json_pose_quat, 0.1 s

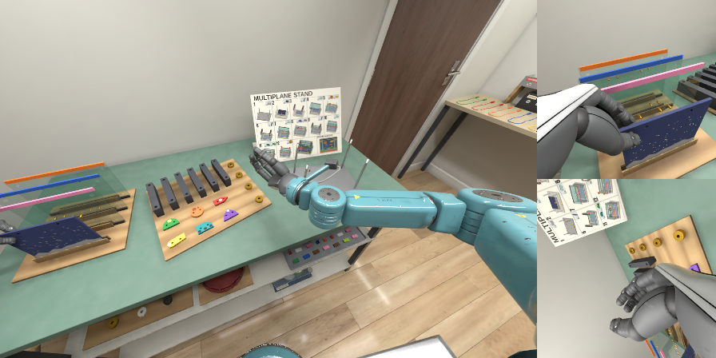R 541 -59 260, 65 58 49, 52 13 -85, 20, tips 15 29 125, 24 64 125, 7 64 125. L 492 571 131, 10 -56 -82, -98 -18 0, 0, tips 15 -39 124, 24 -53 126, 7 -54 125. Base. Head -11 44. Camera 147 -15 553, 71 -14 -69, -19 -98 0
{"right": {"position": [0.541, -0.059, 0.260], "rotation": [0.738, -0.484, 0.148, -0.447], "gripper": 0.020, "thumb": [0.015, 0.029, 0.125], "index": [0.024, 0.064, 0.125], "middle": [0.007, 0.064, 0.125]}, "left": {"position": [0.492, 0.571, 0.131], "rotation": [0.192, 0.731, -0.613, 0.229], "gripper": 0.000, "thumb": [0.015, -0.039, 0.124], "index": [0.024, -0.053, 0.126], "middle": [0.007, -0.054, 0.125]}, "base": [0.000, 0.000, 0.000], "head": [-0.189, 0.768]}

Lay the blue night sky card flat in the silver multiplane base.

{"right": {"gripper": 0.019, "thumb": [0.015, 0.030, 0.125], "middle": [0.007, 0.064, 0.126]}, "left": {"position": [0.492, 0.571, 0.139], "thumb": [0.017, -0.056, 0.117], "index": [0.022, -0.043, 0.121], "middle": [0.006, -0.046, 0.121]}}
